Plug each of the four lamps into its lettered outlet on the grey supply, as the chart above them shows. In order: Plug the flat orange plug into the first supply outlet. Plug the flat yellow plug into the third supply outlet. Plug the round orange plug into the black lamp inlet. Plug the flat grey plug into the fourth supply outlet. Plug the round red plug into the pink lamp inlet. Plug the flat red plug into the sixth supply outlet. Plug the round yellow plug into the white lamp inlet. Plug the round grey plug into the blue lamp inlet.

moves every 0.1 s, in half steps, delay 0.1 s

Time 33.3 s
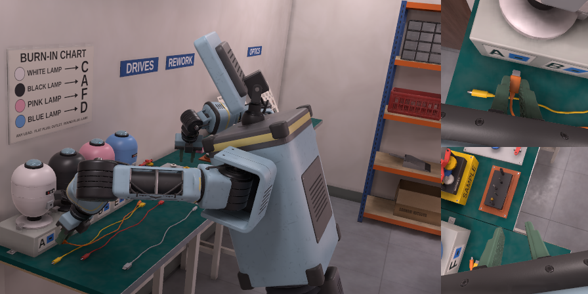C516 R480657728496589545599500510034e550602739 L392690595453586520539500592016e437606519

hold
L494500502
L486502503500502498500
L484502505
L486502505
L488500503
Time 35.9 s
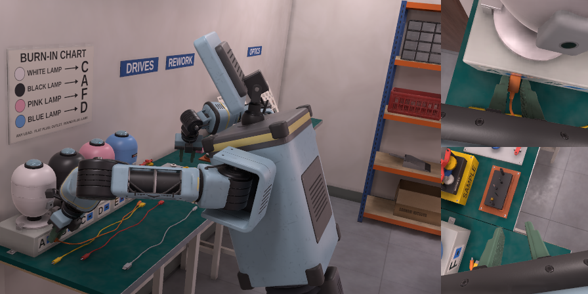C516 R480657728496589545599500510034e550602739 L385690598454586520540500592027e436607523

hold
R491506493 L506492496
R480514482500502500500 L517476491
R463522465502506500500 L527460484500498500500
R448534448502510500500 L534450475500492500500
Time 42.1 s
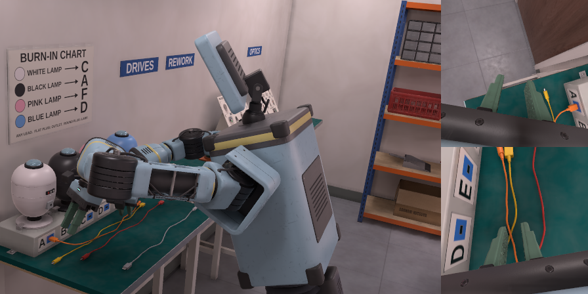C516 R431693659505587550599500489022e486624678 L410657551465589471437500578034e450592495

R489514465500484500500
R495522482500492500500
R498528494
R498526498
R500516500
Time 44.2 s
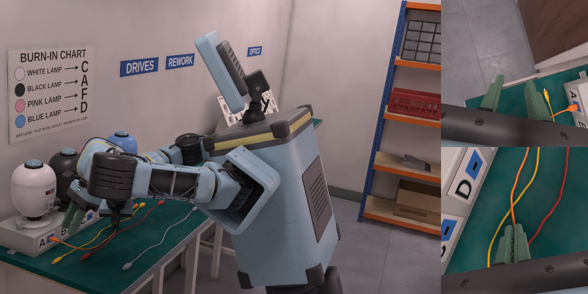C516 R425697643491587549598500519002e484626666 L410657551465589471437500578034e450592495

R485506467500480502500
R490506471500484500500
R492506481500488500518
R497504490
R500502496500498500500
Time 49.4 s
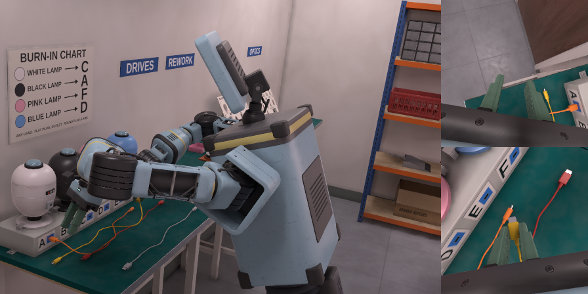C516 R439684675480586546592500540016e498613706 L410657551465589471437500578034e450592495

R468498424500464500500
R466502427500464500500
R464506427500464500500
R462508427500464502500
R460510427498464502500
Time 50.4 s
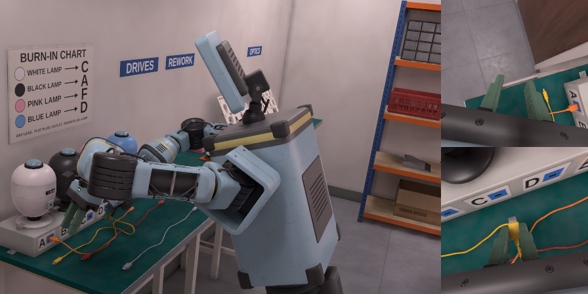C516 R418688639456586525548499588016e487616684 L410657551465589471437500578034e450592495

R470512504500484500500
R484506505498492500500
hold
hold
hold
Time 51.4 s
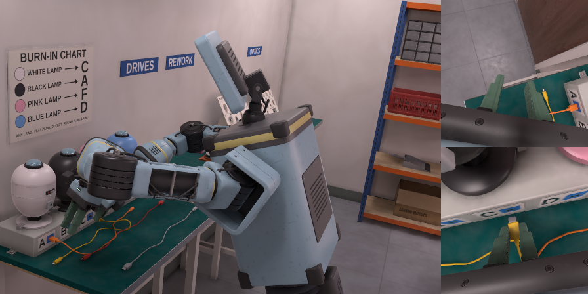C516 R409690642454586520540500592016e486618683 L410657551465589471437500578034e450592495

R488500505
R488500505
R488500505
R487500507
R483500509
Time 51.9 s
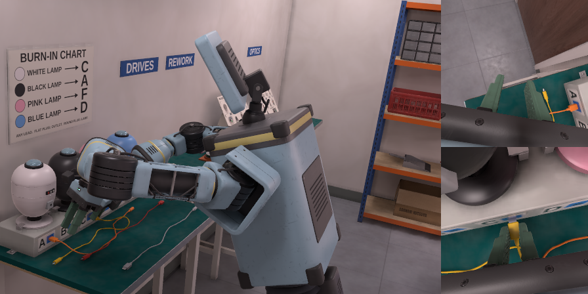C516 R407690643454587520540500592016e486619681 L410657551465589471437500578034e450592495

R479500512
R477500512502502502500
R479500512
hold
hold
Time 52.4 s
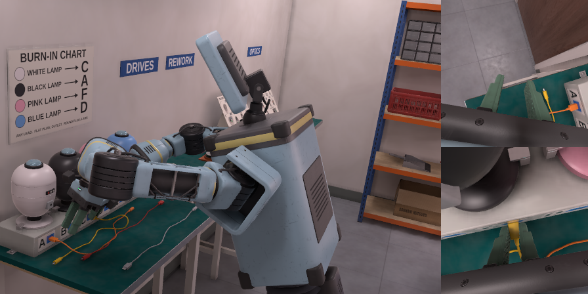C516 R405690643456587520540499591016e486619679 L411657551465589471437500578034e450592495

hold
R489500507
R494500502
R498500500
R502500498
hold
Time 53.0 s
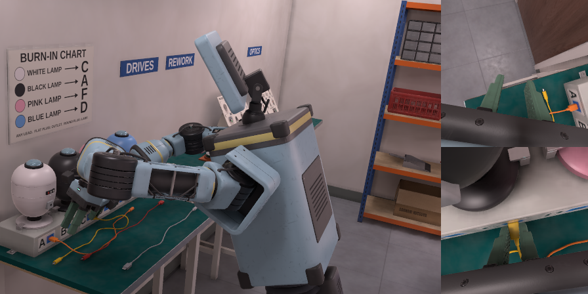C516 R405690643455587521541499591016e486619680 L410657551465589471437500578034e450592495

hold
hold
hold
R502500498500500500518
hold
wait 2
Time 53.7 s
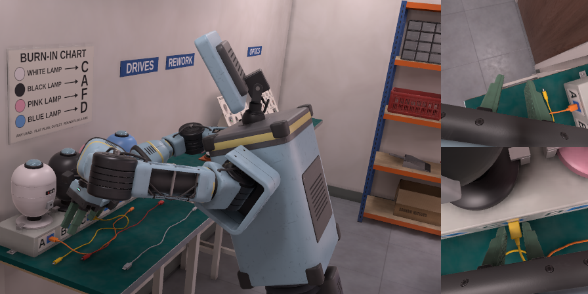C516 R405690643454586521541500591033e486619680 L410657551465589471437500578034e450592495

R508490499
R520476494
R530464496500502500489
R543462505498510500500
R545468516498520500500
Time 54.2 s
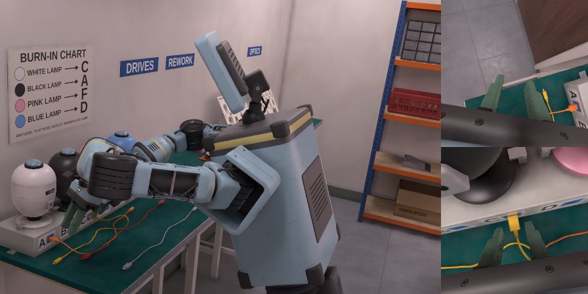C516 R409686642454586521541500591032e486616683 L410657551465589471437500578034e450592495

R540480527498530500500
R537490535498536502500
R537496539500536502500
R538498543500536500500
R536498543498536500500
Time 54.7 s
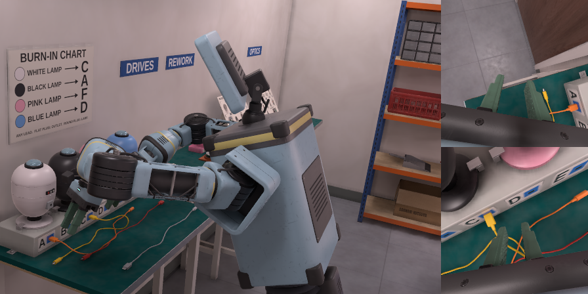C516 R420681650459586532564502577023e489612690 L410657551465589471437500578034e450592495

R532498546498538502500
R532500548498538502500
R530502548498536500500
R528502550498536500500
R524502552500538502500
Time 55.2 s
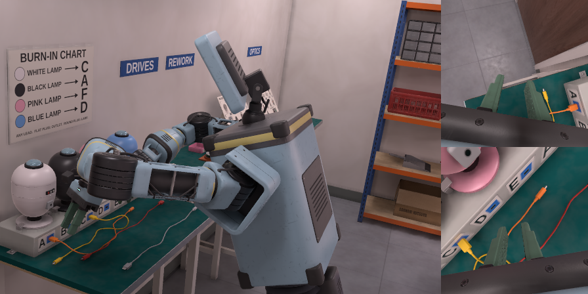C516 R429680662471586542586504551023e492612697 L410657551465589471437500578034e450592495

R522502550500538502500
R518504551498536502500
R516506549498536502500
R514508545498536502500
R509512537498536502500
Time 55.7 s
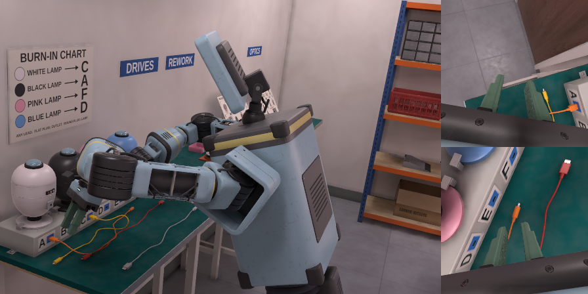C516 R435681676486586549598506518023e495613702 L410657551465589471437500578034e450592495

R501526536500526500500
R491544535500512500500
R482550530
R481544518
R487528507
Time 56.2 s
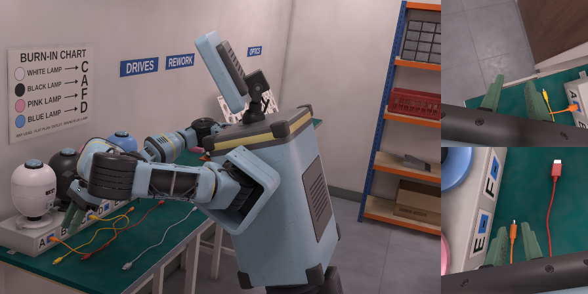C516 R434690686495586550600507498023e496619702 L410657551465589471437500578034e450592495

R494514502
hold
hold
R500508494
R499518490
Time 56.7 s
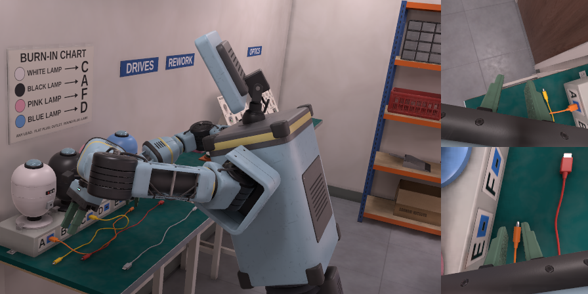C516 R432694687494586550600507498023e495621701 L410657551465589471437500578034e450592495

R499522492
R500520498
R500512502
hold
R500500500
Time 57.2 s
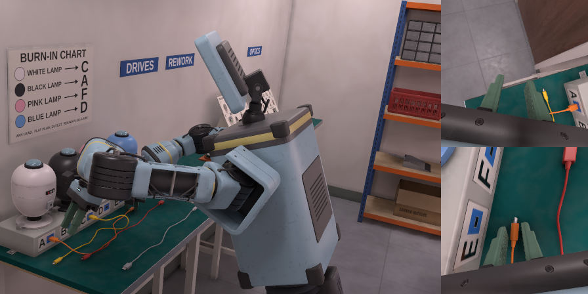C516 R432698685495586550600507498023e495624699 L410657551465589471437500578034e450592495

R500500498500500500477
hold
hold
hold
hold
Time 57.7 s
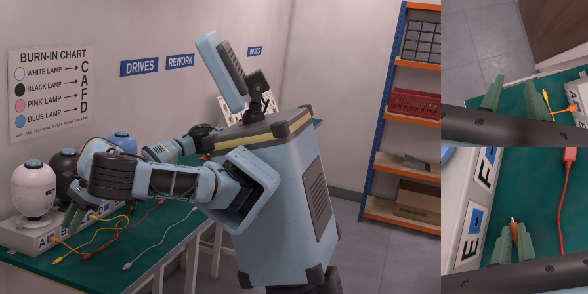C516 R432698685494586550600507498011e495624699 L410657551465589471437500578034e450592495

hold
R513492513500494498500
R527486530502488498500
R532482546502484500500
R536486551500482500500
R536486553500480498500
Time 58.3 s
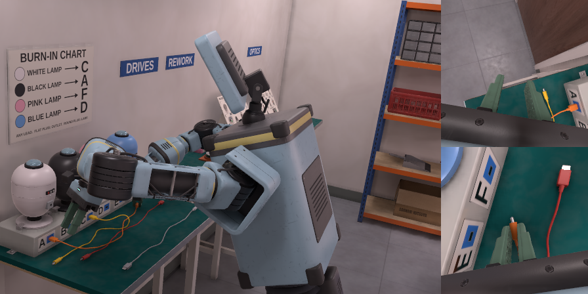C516 R438695692490586550599507508011e499621707 L410657551465589471437500578034e450592495

R534480547502478498500
R519454514502476498500
R502426478500472498500
R490412451502470498500e496444500
R483416439502468498500e485446487
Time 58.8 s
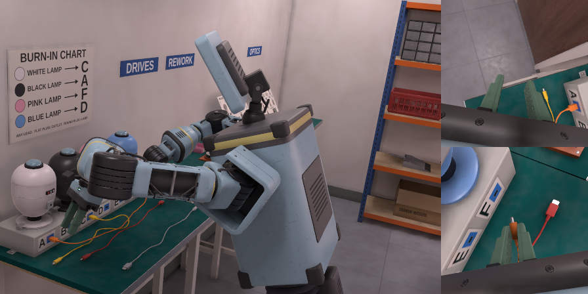C516 R443683696479586547595506532011e509613719 L410657551465589471437500578034e450592495

R474432426502468498500
R467448414502468498500
R462468407502470498500
R456478403500470498500
R454484401500468498500
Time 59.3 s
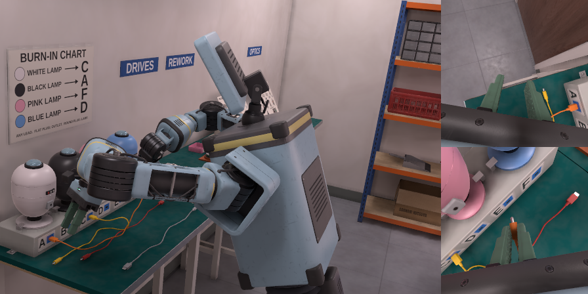C516 R435668674468586541581503558011e501603711 L410657551465589471437500578034e450593494

R454486401500468500500
R454486403500470500500
R452486406502470500500
R448486404502470500500
R444488408502470500500
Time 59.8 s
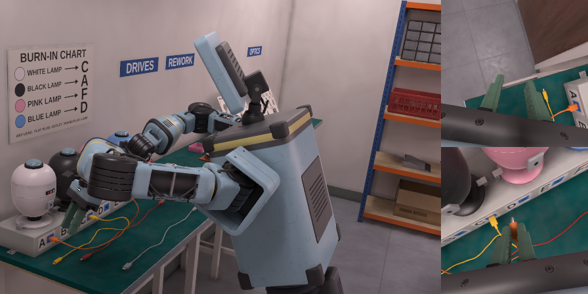C516 R422664647459586531561501579011e490602693 L410657551465589471437500578034e450593494

R442490426500470500500
R442494451500472500500
R448498480500480500500
R460502503500486500500
R477502510
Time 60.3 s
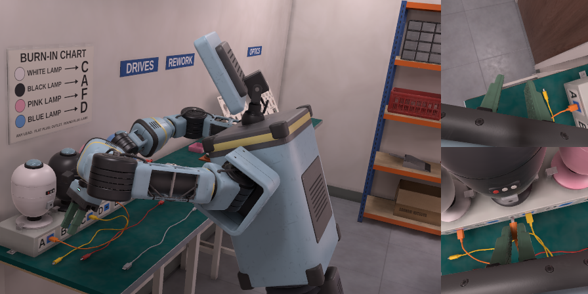C516 R407663633454586521541500591011e485604678 L410657551465589471437500578034e450593494

hold
hold
hold
R495500508
R491500513500502500500
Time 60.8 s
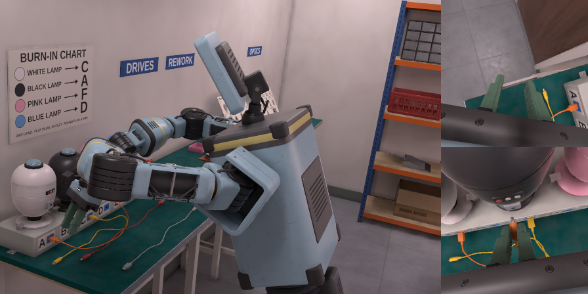C516 R405663634453586520539500592011e485604677 L410657551465589471437500578034e450593494

R491500511
R491500507500502500500
R488500505
R486500505
R485498507
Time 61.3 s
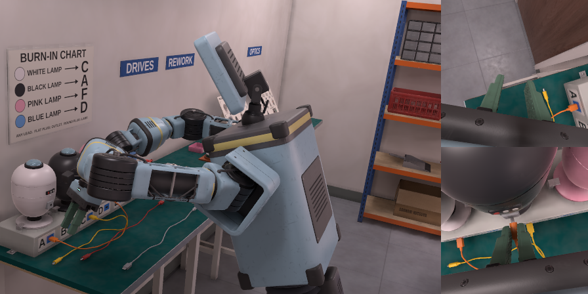C516 R402663636454586520540500591011e484605677 L410657551465589471437500578034e450593494

R483498509
R479498512502500502500
R475500512
R477500512
hold
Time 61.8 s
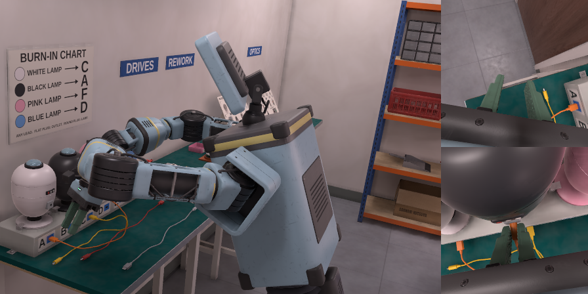C516 R400663637456587520540499592011e484606674 L410657551465589471437500578034e450593494

hold
R490500505
R496500502
R500500500
R502500498
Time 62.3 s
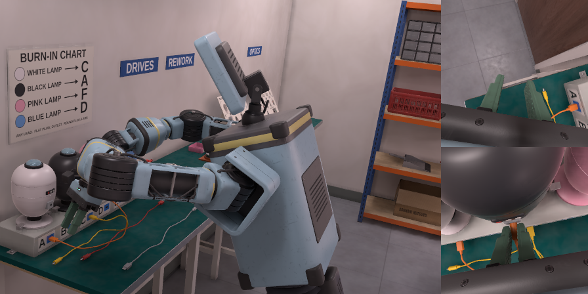C516 R400663637455587521540499591011e484606675 L410657551465589471437500578034e450593494

hold
hold
hold
R502500498500500500523
hold
hold
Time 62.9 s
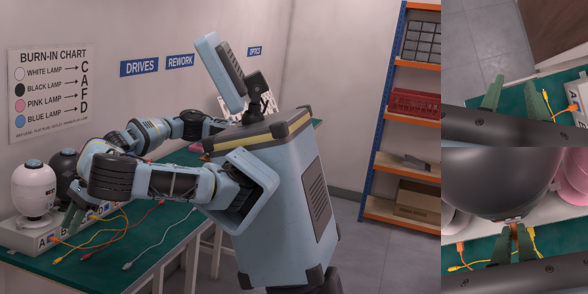C516 R400663637454586521540499591018e484605675 L410657551465589471437500578034e450593494

hold
R508490499
R520476494
R538462499498504500500 L508504505500498500500
R557458515498510498500 L521514516500494500500
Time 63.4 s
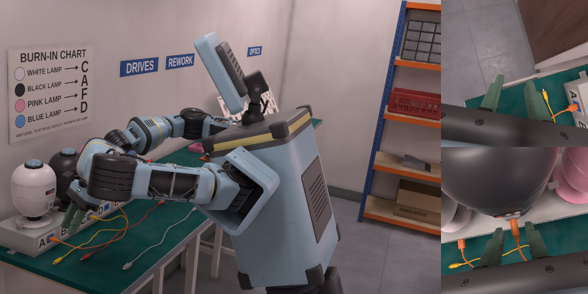C516 R403660636454586521540500591034e484604677 L410657551465589471437500578034e450593494

R570466540500518498500 L539526535498488502500e475496540
R576482566500524498500 L556538550498482502500e465494561
R577494582498528498500 L567544559498478500500
R577500588498528498500 L573550560498476500500
R575498588498528498500 L573548564498474502500
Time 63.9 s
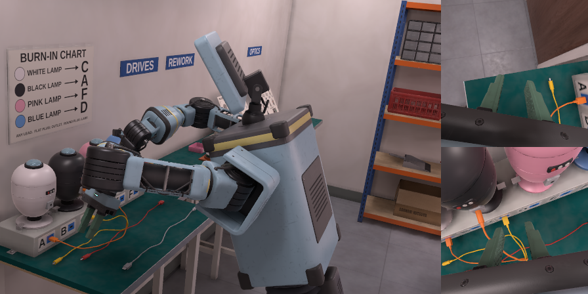C516 R421653649458587528555500583034e491596693 L422665561468588466427500569034e443593507

R573502588498528498500 L575550562498474502500
R571502588498528498500 L571552560498476500500e474528600
R573504588500530496500 L567554557498476500500e480534594
R573506588500532496500e559494559 L556560546500476502500e486542579
R571508588498530498500 L540566529500478500500
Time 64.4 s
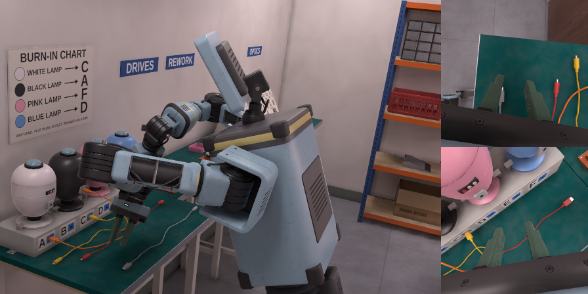C516 R441653672467587536575501566034e505595713 L441679578476587457413500550034e435600534

R569500589498530500500 L519560516500482500500
R571508588500530496500 L508554505498488500500
R569506589500530496500 L502536500500492500500
R569506589498530498500
R569506589500528498500 L500502500
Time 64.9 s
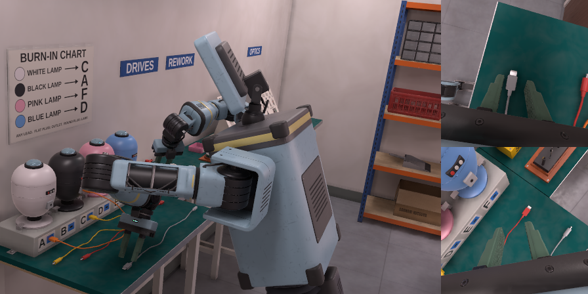C516 R460655697479588542590501543034e524596729 L447694582482586453407501536034e434611543

R569508589500528498500e581506536
R569508587500528498500
R567504581498528498500
R556504570500524500500
R540504551500516500500
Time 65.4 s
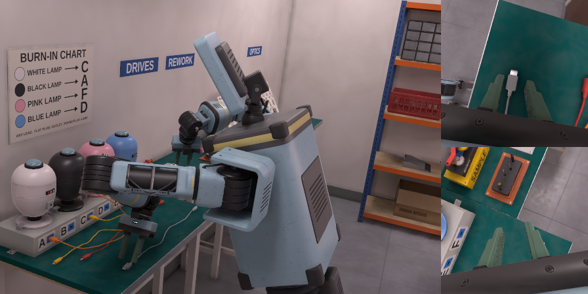C516 R479656720492589545598500517034e547599738 L447694582482587453407500536034e434611543

R525502530500510498500
R509500511
hold
hold
hold
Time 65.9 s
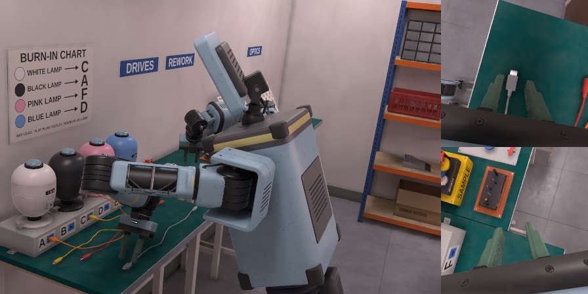C516 R485657727496589545600500509034e554601740 L447694582482587453407500536034e434611543

L502508498
L504518496500500502500
L504522496
L502520498
L500512500
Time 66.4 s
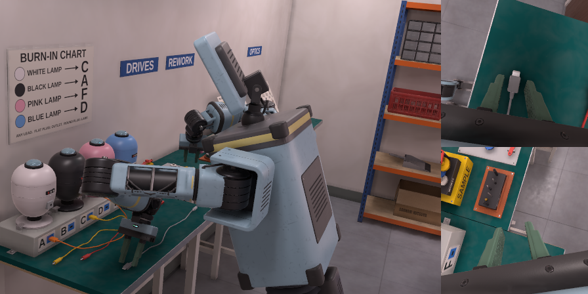C516 R485657727496589545600500509034e554601740 L448697581482587453407500536034e434613543

hold
hold
L500500500500500500466
hold
hold
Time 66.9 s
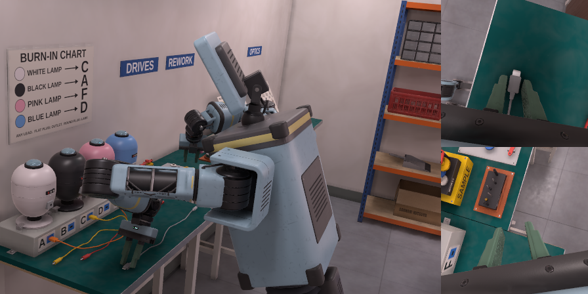C516 R485657727496589545600500509034e554601740 L448698581482587453407500536018e434614543

hold
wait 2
L500484502500506500500
L498468504500514500500
L499456516500524500500
L502452530498532500500e502462524
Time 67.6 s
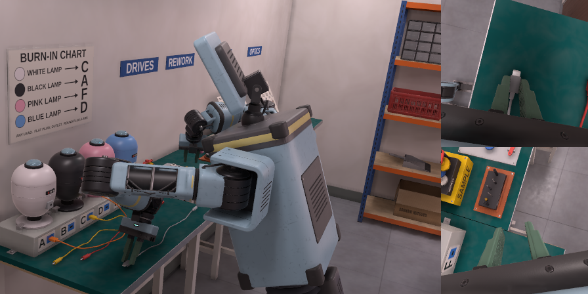C516 R485657727496589545600500509034e554601740 L447695582479587455409499541016e434612543

L506460548498534500500e503466542
L509472563500534500500
L510484575500536500500
L511488583500538500500
L511494585500536500500
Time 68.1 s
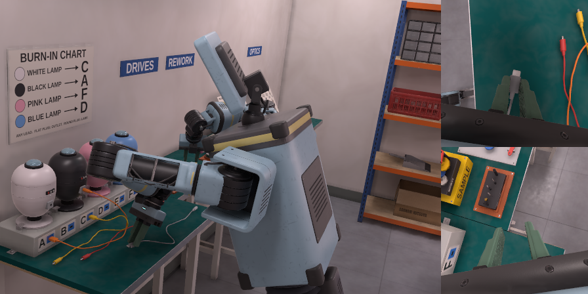C516 R485657727496589545600499509034e554601740 L449686596466586463426500567016e435605555

L509496586500536500500
L505496584502536500500
L503496582502536500500
L497498585500536500500
L491498591500538500500
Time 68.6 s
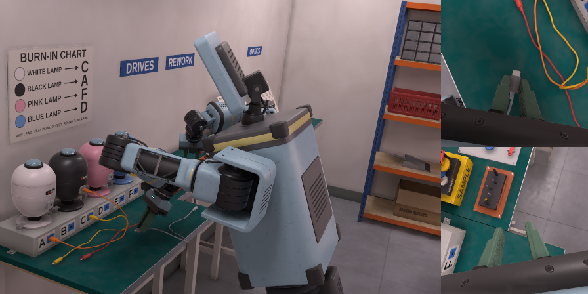C516 R485657727496589545600500509034e554601740 L451685619455586476453500588016e440605572

L485502591502538500500
L479504588502538500500
L474506578500536500500
L470506571500536500500
L460510570502536500500
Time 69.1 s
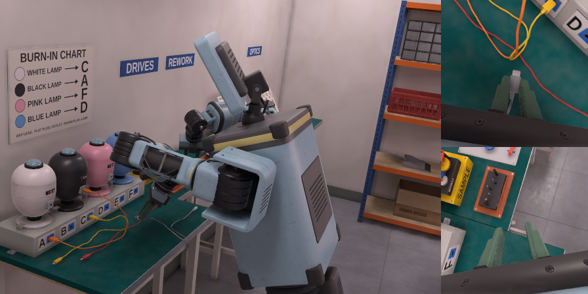C516 R485657727496589545600500509034e554601740 L447685642450586492486501599016e445606583

L447514569502538500500
L437516559500538500500
L432514548500536500500
L431512538502534500500
L436510531502530500500
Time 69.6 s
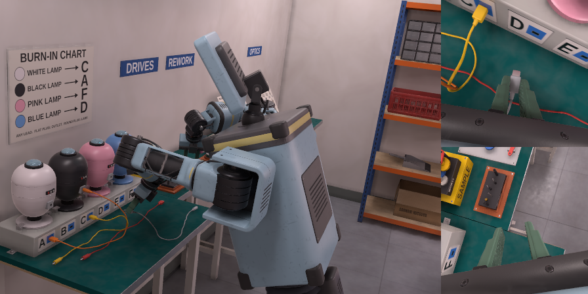C516 R485657727496589545600500509034e554601740 L432688660451587510521501598016e447609585

L448506522502522500500
L463504515500516500500
L483502507
hold
hold
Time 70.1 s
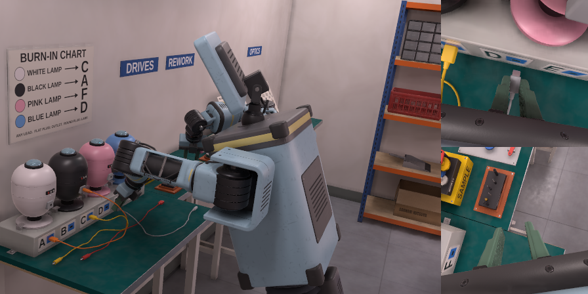C516 R485657727496589545600500509034e554601740 L421690665454587519539501592016e446612584

hold
L494500498
L488500497
L488500497502500500500
L490500499
